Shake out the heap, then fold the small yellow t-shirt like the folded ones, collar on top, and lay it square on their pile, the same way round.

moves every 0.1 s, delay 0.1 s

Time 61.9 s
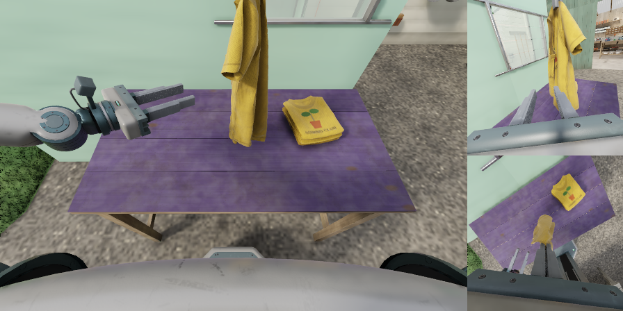C558 R511537358500600500576500436002e582473309 L474588352577520560562500421046e348539288 E500558

hold
hold
hold
hold
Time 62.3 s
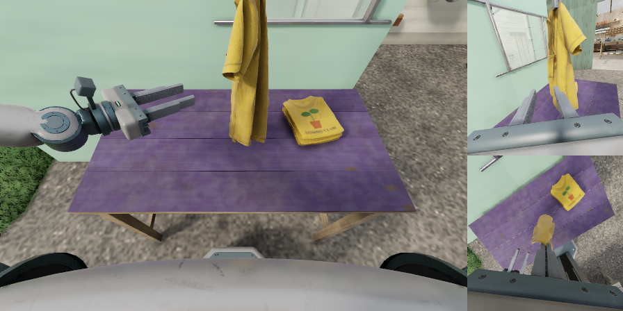C558 R511537358500600500576500435002e582473309 L474588352577520560561500421046e348539288 E500558

hold
R501499498
hold
hold
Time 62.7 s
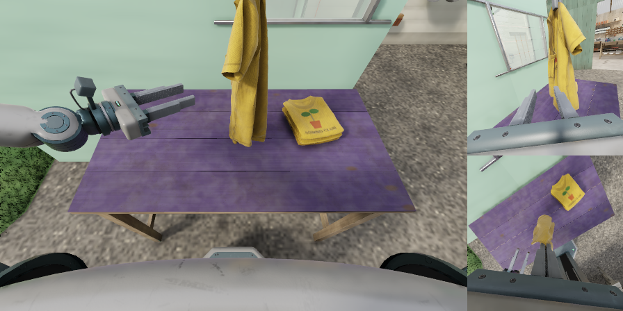C558 R511537358500600500576500436002e582473309 L474588352577520560561500421046e348539288 E500558

hold
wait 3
L504499501500502500500
L507498503501505499497
L510498505501508498500
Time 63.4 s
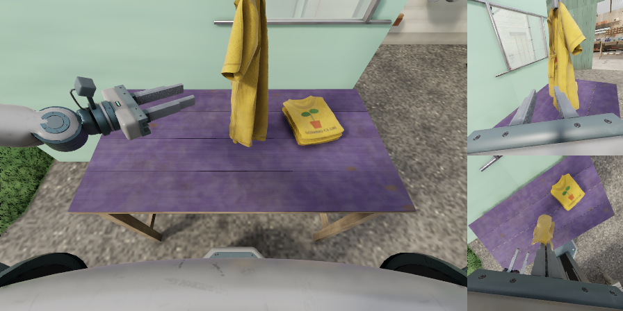C558 R511537358500600500576500436002e582473309 L474588352578520560561500421046e348539288 E500558

L511498507501510497500
L512498508501512497500
L513497508501512497496
L514498506501511498500
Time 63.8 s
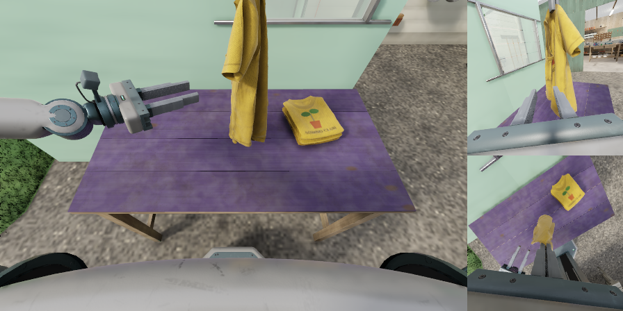C558 R511537358500600500576500436002e582473309 L478588355586516549550499413039e348549288 E500558

L514498502501509498500
L511498500501506499500
L505498501501503499500e503550492
L500498504
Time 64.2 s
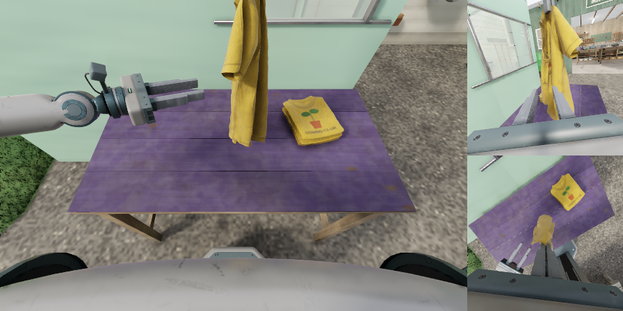C558 R511537358500600500576500436002e582473309 L482588356590515540541499409039e348564287 E500558

L499500505501501500500
L502499504501502500500
L505498503501503499500
L506497502501504498500
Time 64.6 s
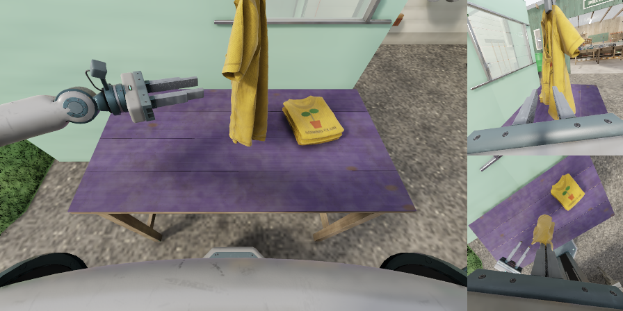C558 R511537358500600500576500436002e582473309 L481588358591514538539500408039e350575285 E500558

L509497504501507497500
L511497507501511497497
L513497508501513497500
L513497508501512497500
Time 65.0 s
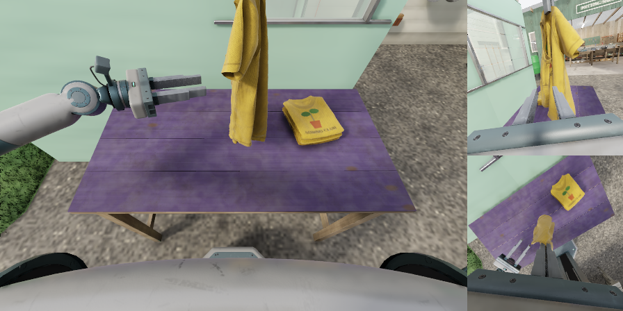C558 R511537358500600500576500436002e582473309 L484587360595512529530499405036e355587288 E500558

L511497507501510497500
L509497505501508498500
L506498502501505499500
hold
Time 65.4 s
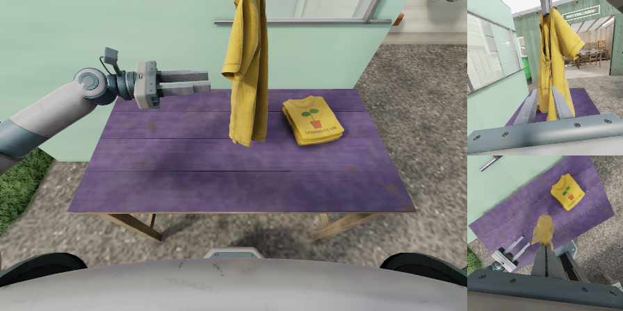C558 R511537357500600500576500436002e581473309 L487587363598508518518500402036e361594292 E500558

hold
hold
hold
L504499500501500500494
L507500500502500499500
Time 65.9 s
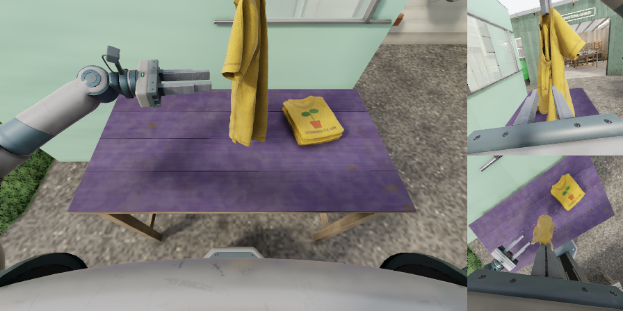C558 R511537357500600500576500436002e582473309 L488587363598508517517500401036e362594293 E500558

L511500501503500499500
L514500501504500499500
L516500502505500499500
L519500503505500499500
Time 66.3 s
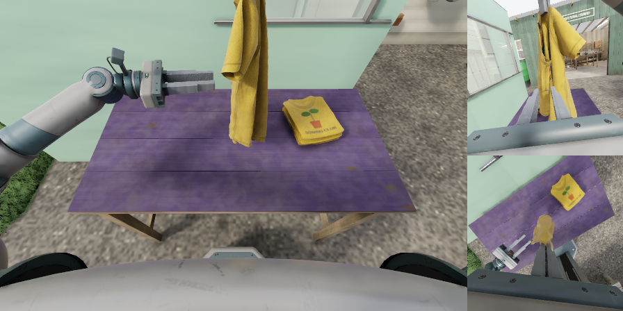C558 R511537358500600500576500436002e581473309 L491587363598506517517503401030e365597295 E500558

L521501503505500499500e515509512
L523500503505500498500e516508513
L523500503506500498500e517509513
L523500503506500499500e518510513
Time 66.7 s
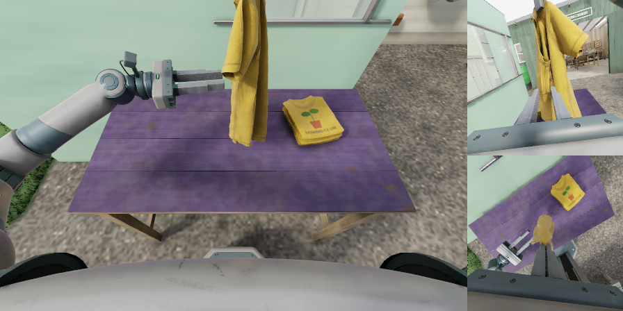C558 R511537357500600500576500436002e581473309 L498588365598503517517509402030e370600298 E500558

L522499503505500499500e517510512
L521499502504500499500
L518499502504500499500
L515499501
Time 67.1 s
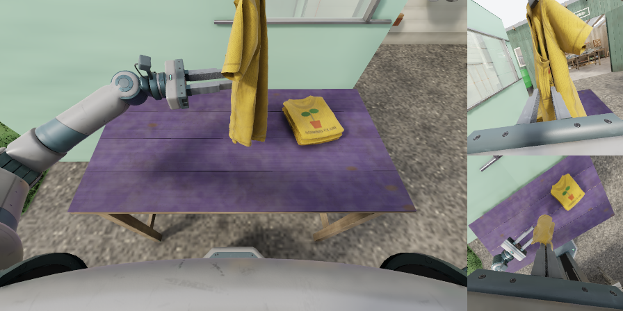C558 R511537357500600500576500436002e581473309 L505588366599501517517515402030e375603302 E500558

L510499500
L505499499501500500500
hold
hold
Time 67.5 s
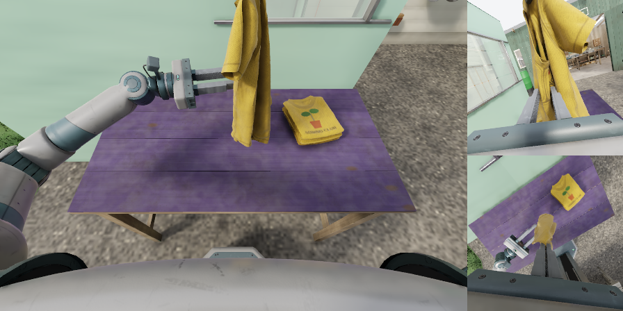C558 R511537357500600500576500436002e581473309 L508588367599500517517517403030e377604303 E500558

hold
hold
hold
L503499499
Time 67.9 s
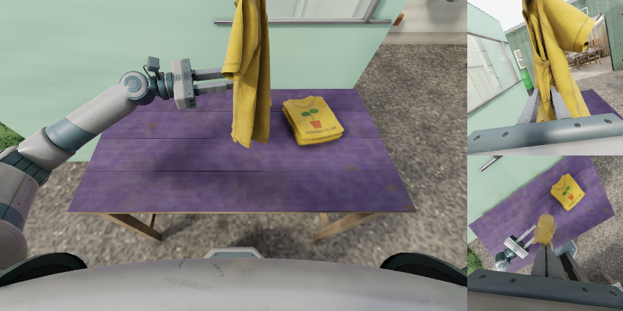C558 R511537357500600500576500436002e581473309 L508588367599500517517517403030e377604303 E500558

L505499499500500500493
L506499500
L507499500500500500490
L506499500500500500490
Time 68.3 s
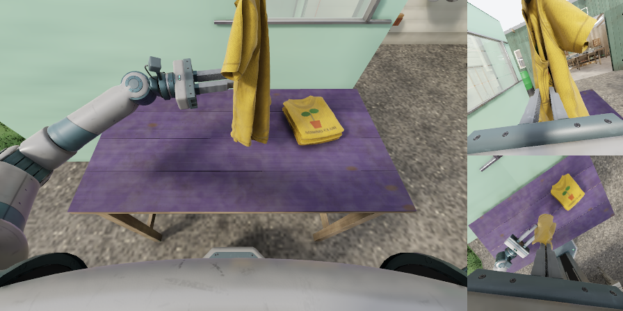C558 R511537357500600500576500436002e581473309 L509588367599500517516517403013e378604304 E500558

hold
L503499499
hold
L501498499500500500494
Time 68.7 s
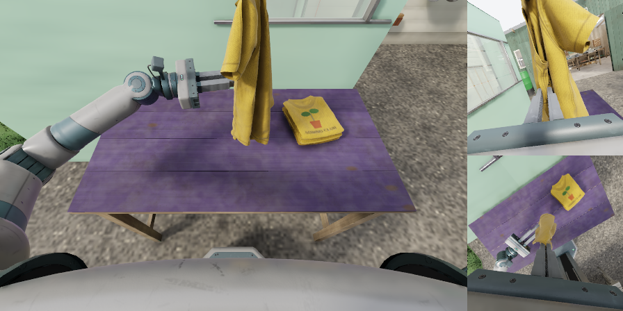C558 R511537357500600500576500436002e581473309 L510588367599500517516517403013e378604304 E500558

L501498499500500500494
L501499499500500500495
L501499499
hold
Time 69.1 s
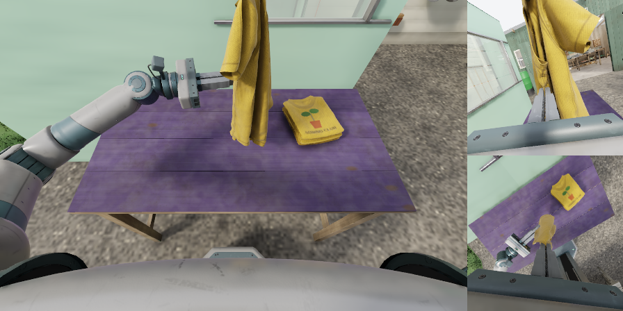C558 R511537357500600500576500436002e581473309 L510587367599500517516517403004e378604305 E500558

hold
hold
hold
hold
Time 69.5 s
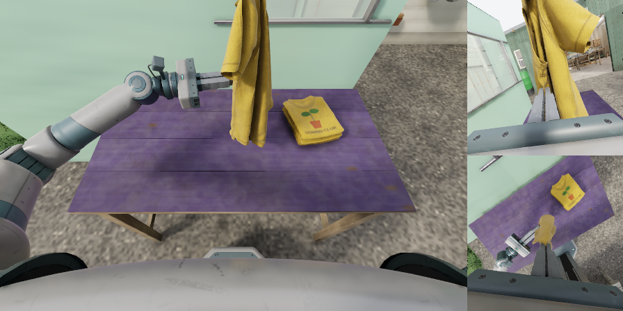C558 R511537357500600500576500436002e581473309 L510587367599500517516517403004e378604305 E500558

hold
hold
hold
hold
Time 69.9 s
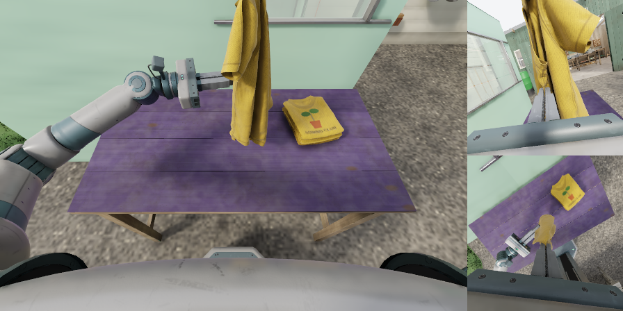C558 R511537357500600500576500436002e581473309 L510587367599500517516517403004e378604305 E500558

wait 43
R502499498500496500500 L497499497500499503500
R504499498501492500500 L493499496500499506500
R505499497501487500500 L488499496500499510500
R506499497501484500500 L486498495499499511500e479461505
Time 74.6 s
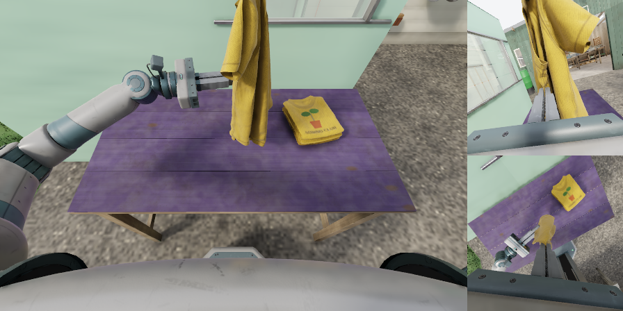C558 R512537357500600500580500440002e583473309 L509588366598504518517517403004e375599305 E500558

R507499497501482500500 L484497495499499513500e478455505
R508499497502480500500 L483496494499499514500e479454504
R508499496502479500500 L482495493499499515500e482454504
R508500496502479500500 L482494493499499515500e483456502
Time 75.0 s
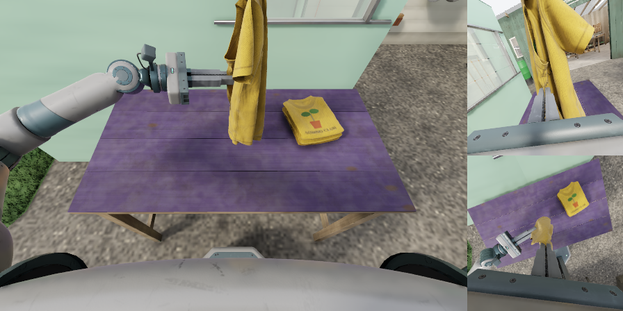C558 R513537357500600501590501456002e585475310 L504587365597516519516518403004e369587306 E500558

R507499496501479499500 L482493493499499515500e487459502
R507500497501479499500 L482492494499499514500e490463501
R507500497501480499500 L484492494499499514500
R507499497502482500500 L485491494499499513500
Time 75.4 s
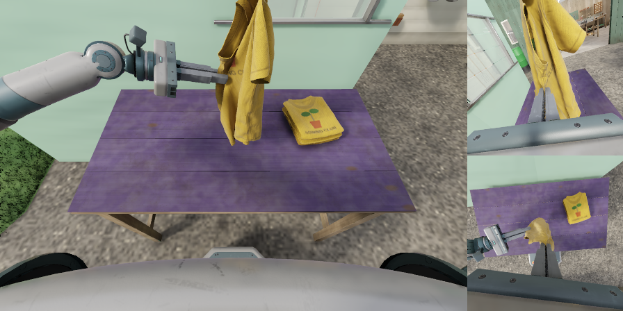C558 R516537356500600503599500483002e589477311 L496585363592535520514520403004e362569306 E500558

R506499497502484500500 L488491494499500512500
R506499497501486499500 L490492496499500510500
R504499498500490499500 L494494496
hold
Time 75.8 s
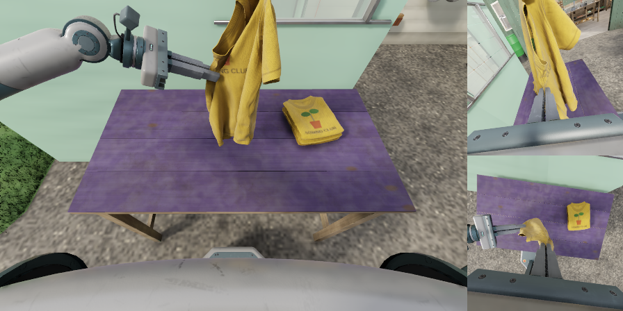C558 R517537355500600505600500502002e592479312 L492582362586547520511520403004e361562307 E500558

R501499499 L500499498500500501500
L501499499
hold
hold
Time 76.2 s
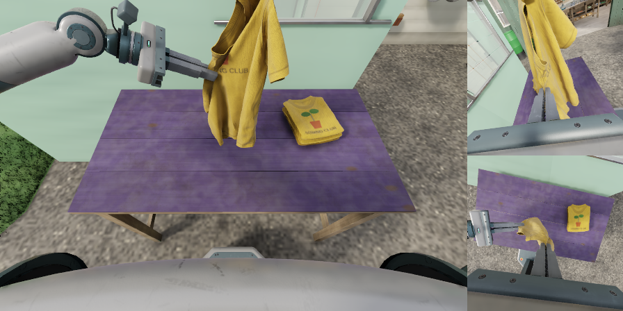C558 R518537355500600505600499505002e592479312 L491582362585548520511520403004e361562307 E500558

hold
hold
hold
hold
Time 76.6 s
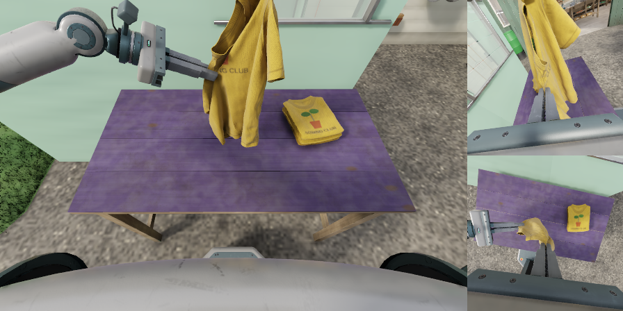C558 R518537355500600505600499505002e592479312 L491582362585548520511520403004e361562307 E500558

hold
hold
hold
hold
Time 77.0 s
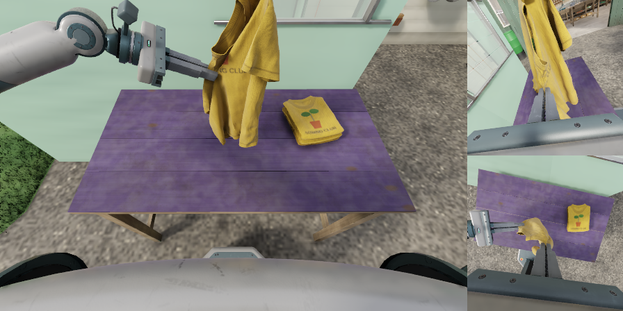C558 R518537355500600505600499504002e592479312 L491582362585548520511520403004e361562307 E500558

hold
hold
R501499498501496500500 L502500498
R502499498501491500500e500502501 L504500497499500499500
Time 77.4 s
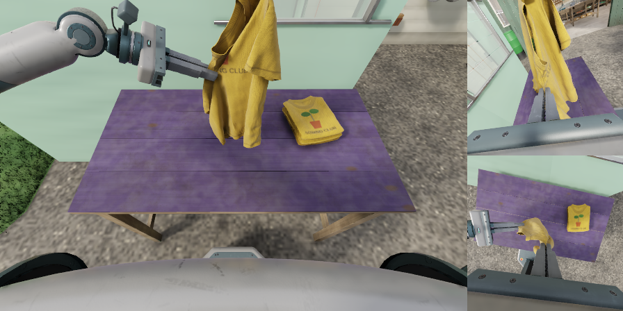C558 R518537355500600505600499505002e592479312 L491582362585548520511520403004e361562307 E500558

R502499498501487499500 L505501496499501498500
R502499498500485499500 L506501496498501498500
R502499498500483499500 L506501496498501497500
R502500498500482499500 L507501496498502497500
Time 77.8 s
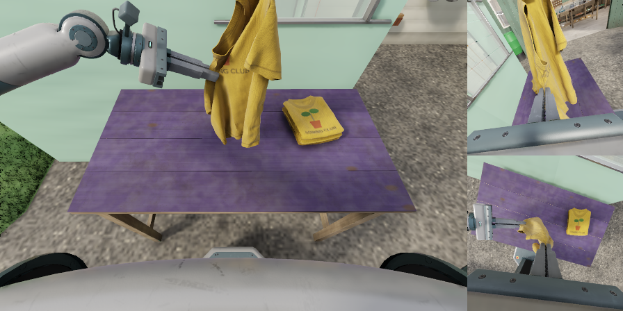C558 R518537355501600506598498519002e593480312 L493582361587547518511519402004e362563307 E500558

R503500498500481499500 L508502496498502496500
R503499498500480499500 L509501495498502496500
R503499498500479498500 L510502495497502496500
R502499497501478498500 L510502494497502496500
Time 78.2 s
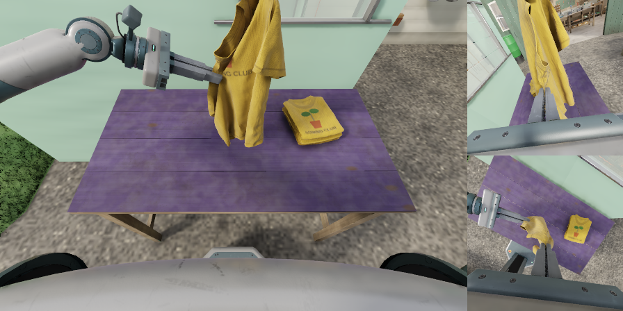C558 R518537355501600506591497541002e594482314 L495583360589543515509515402004e363566308 E500558

R502499497501477498500 L510502494497502496500
R502500497501477499500 L510502494497502496500
R503499498500477499500e502507505 L510502494497503495500
R503500498500476499500 L511502494497503495500
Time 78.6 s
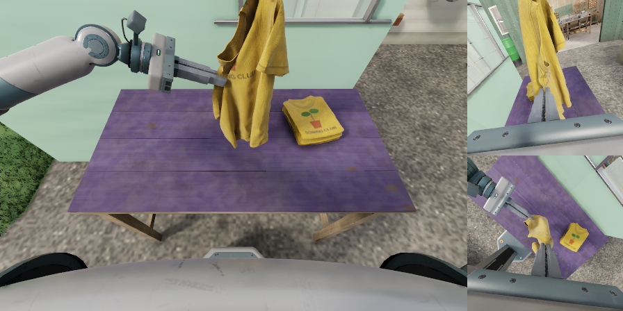C558 R519537355501600507576495564002e595484315 L498584358591539511507511401004e364570309 E500558

R502499498500476498500 L510503494497503495500
R502499498500476498500 L510502494497502495500
R502499498501477498500 L510503494497502496500
R502499498501478499500 L510502494497502496500
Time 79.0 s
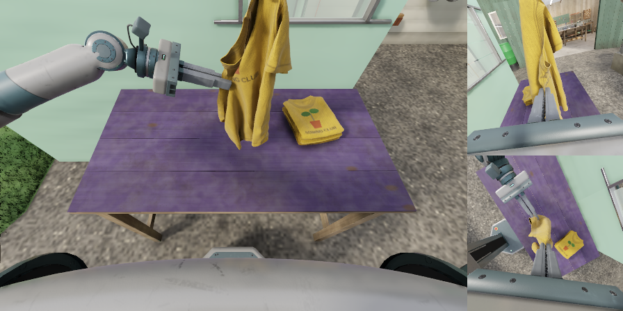C558 R519537354501600507558494581002e595486316 L501585357593535507505508400004e366573309 E500558

R502499497501478499500 L509502494498502496500e507510503
R503499497500479499500 L509501494498502496500
R502500498500480498500 L508501494498502496500
R502500498500481498500 L508502495497502496500
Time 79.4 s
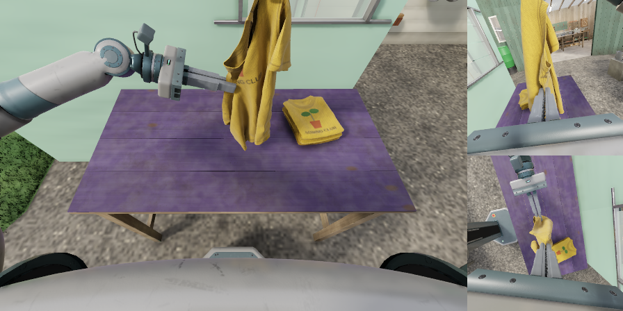C558 R519537354500600508535492594002e596488318 L504586355595530504503504400004e367577310 E500558

R501499498500482498500 L507502496498502497500
R502499498500483499500 L506501496498502497500
R502499498500485499500 L506501496
R502499498500487499500 L505500497499501498500
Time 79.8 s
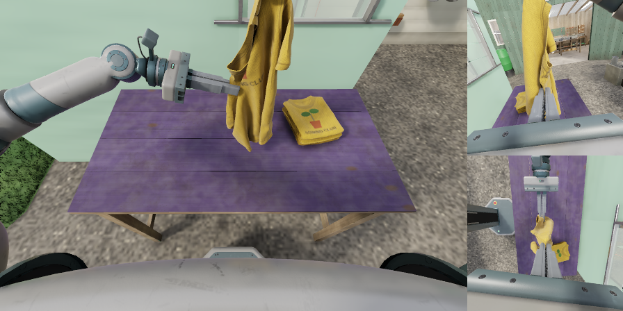C558 R520537354501600508513492599002e597490319 L506587354596527501501501400004e369581310 E500558

R501499498500491499500
L502499498
hold
hold
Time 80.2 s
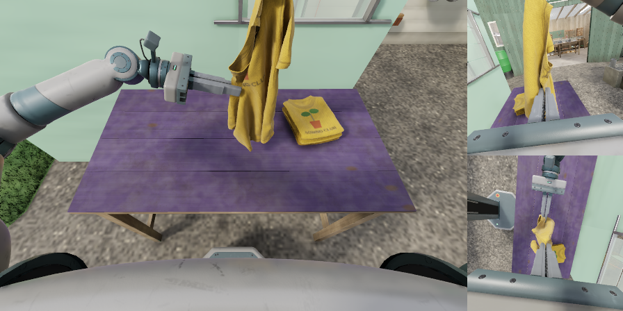C558 R520537354501600508501492600002e597491320 L507587354597525500500500400004e370582310 E500558

hold
hold
hold
hold
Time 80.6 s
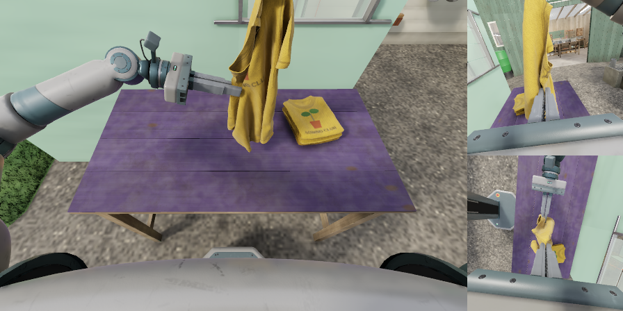C558 R520537354501600508501492600002e597491320 L507587354597525500500500400004e370582310 E500558

hold
hold
hold
hold
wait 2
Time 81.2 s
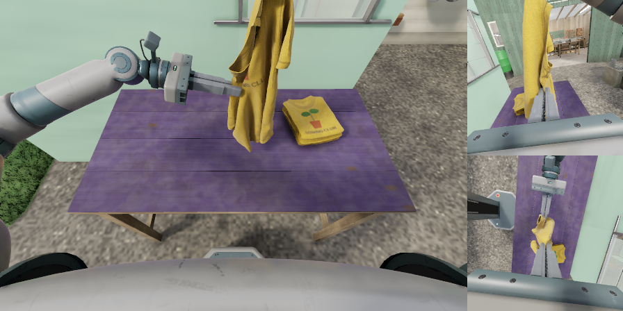C558 R520537354501600508501492600002e597491320 L507587354597525500500500400004e370582310 E500558

hold
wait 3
L501499499500500500515
hold
hold
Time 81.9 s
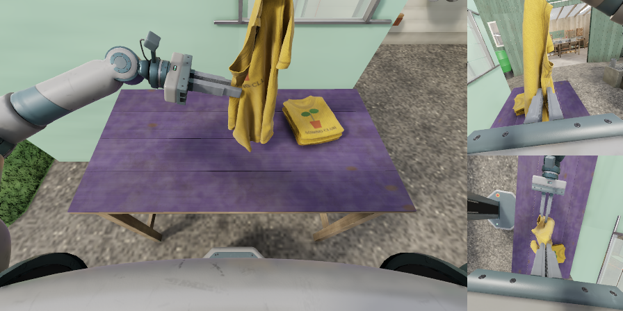C558 R520537354501600508501492600002e597491320 L507587354597525500500500400019e370583310 E500558

hold
hold
hold
hold
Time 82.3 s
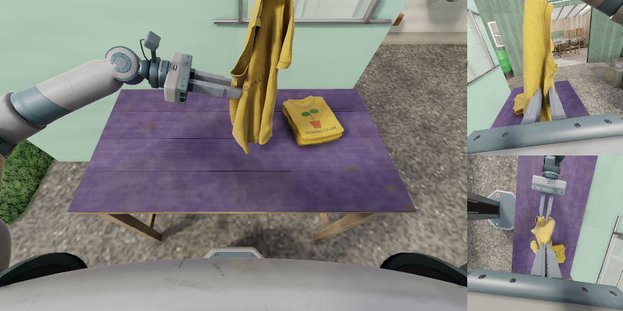C558 R520537354501600508501492600002e597491320 L507587354597525500500500400019e370583310 E500558

hold
hold
hold
hold
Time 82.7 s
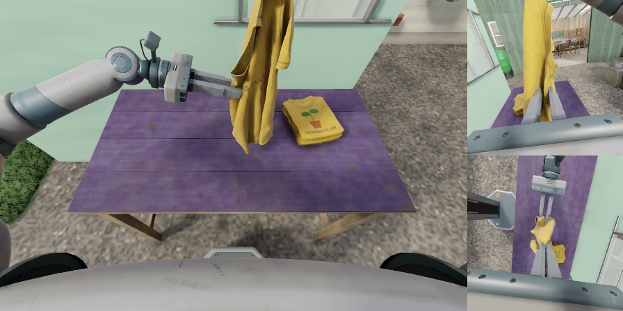C558 R520537354501600508501492600002e597491320 L507587354597525500500500400019e370583310 E500558

hold
hold
hold
hold
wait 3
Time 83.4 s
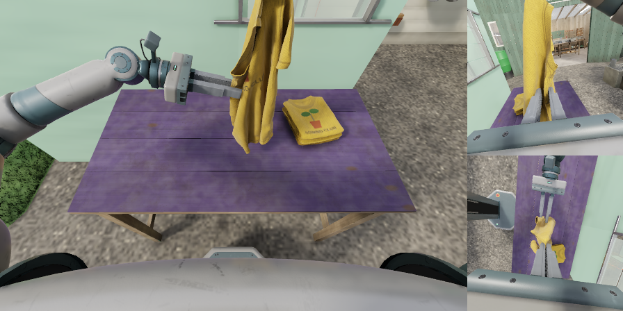C558 R520537354501600508501492600002e597491320 L507587354597525500500500400019e370583310 E500558

hold
hold
hold
hold
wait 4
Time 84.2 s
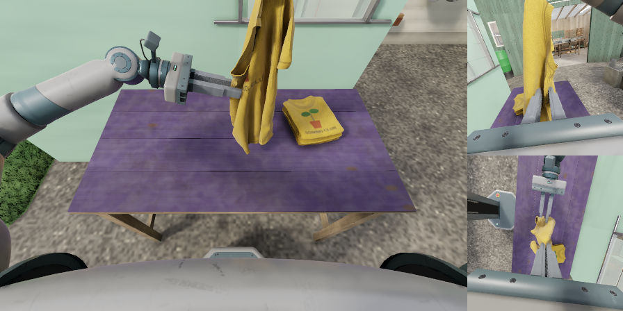C558 R520537354501600508501492600002e597491320 L507587354597525500500500400019e370583310 E500558

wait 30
L499499498
L497499498
L496498498
L497498497500500500491
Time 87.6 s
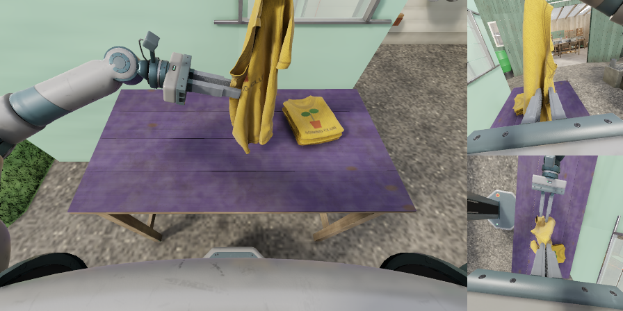C558 R520537354501600508501492600002e597491320 L506587353597525500500500400019e370583309 E500558

L499498495500500500491
L500499493500500500495
hold
L500500495
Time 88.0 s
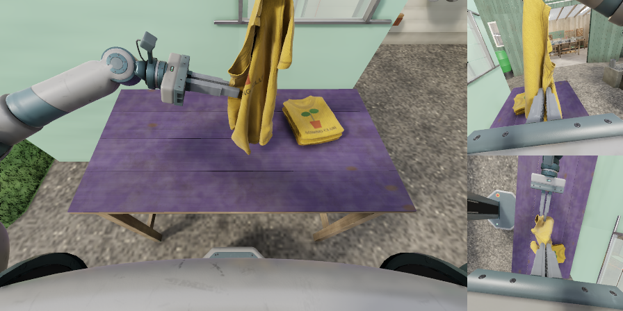C558 R520537354501600508501492600002e597491320 L506587352597525500500500400003e369582309 E500558

L501499497
hold
hold
L501499499500500500490
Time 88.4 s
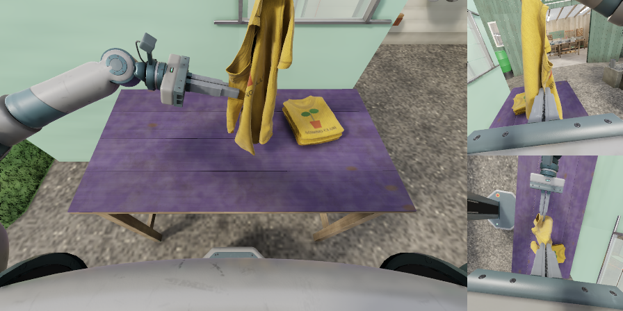C558 R520537354501600508501492600002e597491320 L506587352597525500500500400003e369582308 E500558

hold
hold
hold
hold
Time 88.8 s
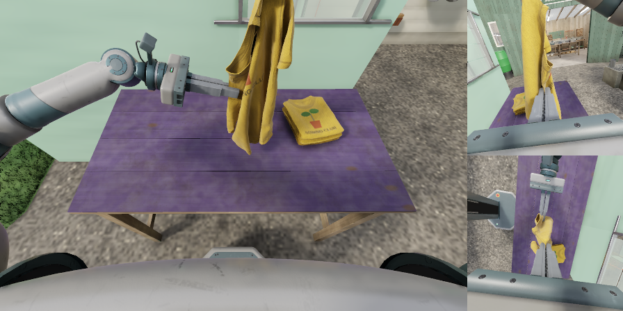C558 R520537354501600508501492600002e597491320 L506587352597525500500500400003e369582308 E500558

hold
hold
hold
hold
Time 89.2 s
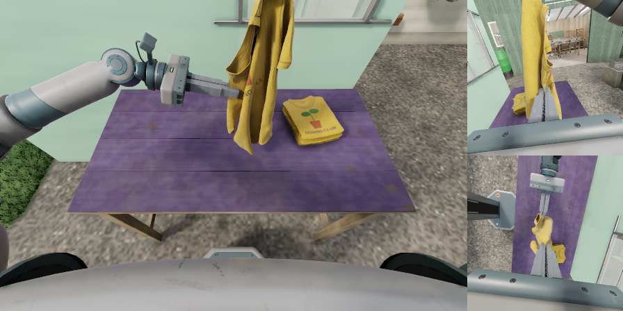C558 R520537354501600508501492600002e597491320 L506587352597525500500500400003e369582308 E500558

hold
hold
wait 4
R501500498501499501500e501499499 L495499498501500503500
R500501498 L489498498501499506500
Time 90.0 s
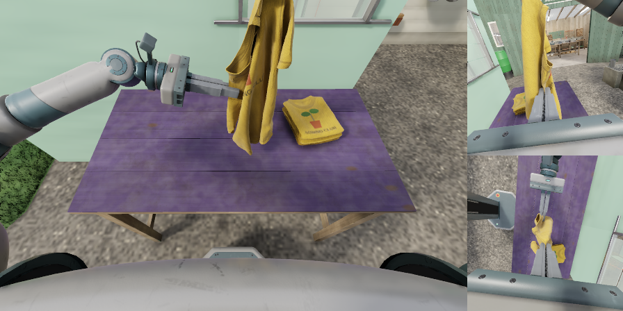C558 R520537354501600508501492600002e597491320 L506587352597525500500500400003e368582308 E500558

R499502497502500500500 L483497498502499510500
R498502496502500500500 L480495498502498512500e487468498
R498503496502500500500 L476494498502498514500e485465496
R498503497502500500500 L473493498503498515500e487463496
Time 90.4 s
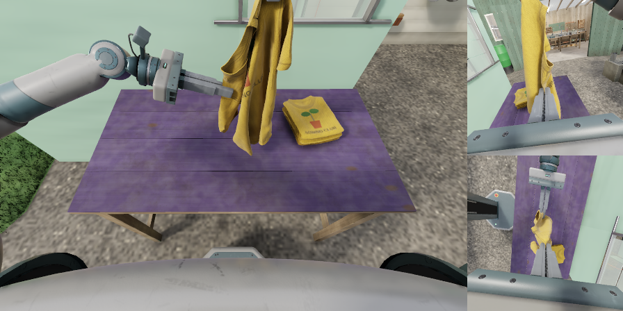C558 R519538353501599510501490599002e597491319 L500586351594535502502502400003e364572307 E500558

R498504497502500500500 L471492497503498517500
R497505496502500500500 L470489497503498518500
R497505496503500500500 L468487497503498519500
R497505496503500500500 L467484498504498520500
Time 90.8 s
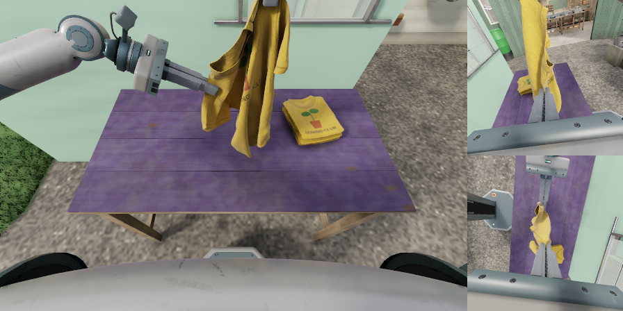C558 R518540352501599512501488599002e597491319 L489583351585552506503506400003e359559305 E500558

R497505496503500500500 L467482498504497521500
R496505495503499501500 L468480497504497522500
R496506496503499501500 L469477497503497523500
R496506496503500501500 L471475497503497523500
